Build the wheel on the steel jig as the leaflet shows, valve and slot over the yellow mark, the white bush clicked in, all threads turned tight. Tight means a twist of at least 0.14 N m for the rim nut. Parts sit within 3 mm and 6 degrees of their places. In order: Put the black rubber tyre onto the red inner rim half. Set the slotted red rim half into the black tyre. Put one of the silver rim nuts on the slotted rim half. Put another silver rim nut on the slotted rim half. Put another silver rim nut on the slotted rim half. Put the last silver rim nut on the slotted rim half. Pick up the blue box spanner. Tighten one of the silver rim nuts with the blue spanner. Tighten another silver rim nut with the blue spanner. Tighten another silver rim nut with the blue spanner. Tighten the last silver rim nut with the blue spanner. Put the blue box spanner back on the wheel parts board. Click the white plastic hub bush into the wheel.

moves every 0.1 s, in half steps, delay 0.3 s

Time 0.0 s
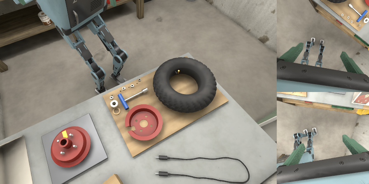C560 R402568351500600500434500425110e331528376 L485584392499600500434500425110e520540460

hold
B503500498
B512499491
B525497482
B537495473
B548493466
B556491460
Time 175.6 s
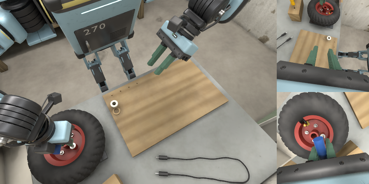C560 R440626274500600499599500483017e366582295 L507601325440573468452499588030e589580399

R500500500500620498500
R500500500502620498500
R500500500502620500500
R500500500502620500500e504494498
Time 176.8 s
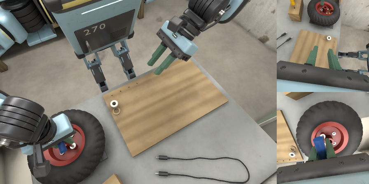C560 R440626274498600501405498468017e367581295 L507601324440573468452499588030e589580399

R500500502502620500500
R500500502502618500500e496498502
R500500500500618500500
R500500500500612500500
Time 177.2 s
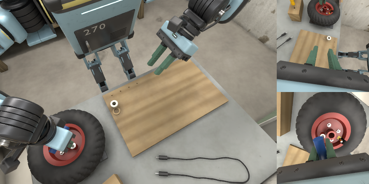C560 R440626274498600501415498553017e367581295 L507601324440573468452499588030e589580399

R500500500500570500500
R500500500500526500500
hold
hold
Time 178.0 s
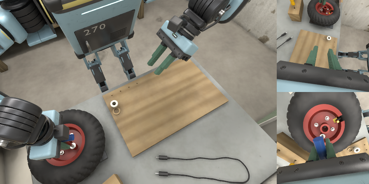C560 R440626274500600502485498599017e367581295 L507601324440573468452499588030e589581399

hold
hold
R500500500500492500532
R500500500500452500500e500494500
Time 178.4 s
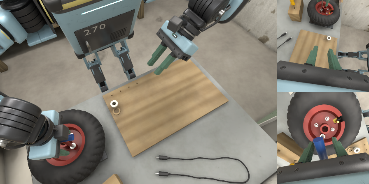C560 R439626274500600502486498599064e366581295 L507601324440573468452499588030e589581399

R500500500498410500500
R500500500498388500500
R500500500498384500500
R500500500498382500500e500498500
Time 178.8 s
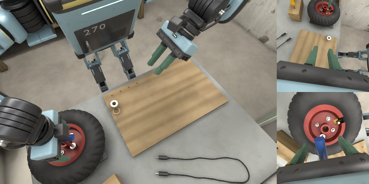C560 R439626274500600502462498593096e366580295 L507601324440573468452499588030e589580399

R500500500498382500500
R500500500500384500500
R500500500500384500500
R500500500498384500500e502498500
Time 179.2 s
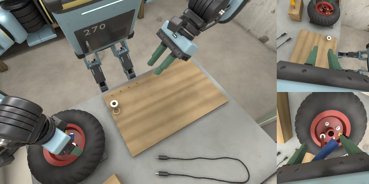C560 R439626274499600501405499532096e367581295 L507601324440573468452499588030e589580399

R500500500498384500500
R500500500500384500500
R500502500500382502500e502500498
R502500500500382500500
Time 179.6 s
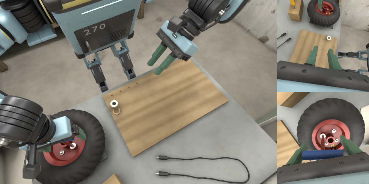C560 R439626274499600500414499449096e367581295 L507601324440573468452500588030e589580399

R500498500500384500500
R500500500500384500500e500498500
R500500500498384500500
R500500500498384500500
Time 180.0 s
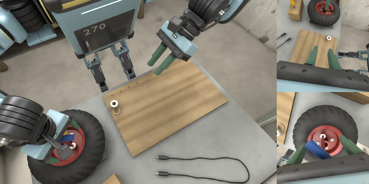C560 R440626274499600501484500401096e367582295 L507601324440573468452499588030e589580399

R500500500500384500500
R500500500500382500500e500498500
R500500500500382500500
R500500500498384500500
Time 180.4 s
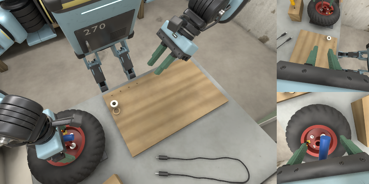C560 R440626274499600500564501423096e367582295 L507601325440573468452499588030e589580399

R500500500498384500500
R500500500500384500500e500498500
R500500500500384500500
R500500500500382500500
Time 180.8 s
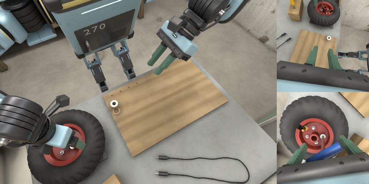C560 R440626274499600500600501499096e367582295 L507601325440573468452499588030e589580399

R500500500500392500460
R500500500500432500460e500496500
R500500500500476500460
R500500500500496500460
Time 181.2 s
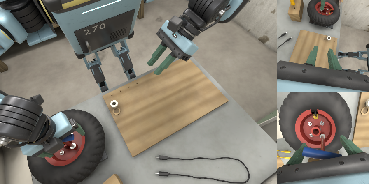C560 R440626274499600501566500575096e367583295 L507601325440573468452499588030e589580399

R500500500500500500460
R500500500500500500460
R500500500500500500460
R500500500500500500460
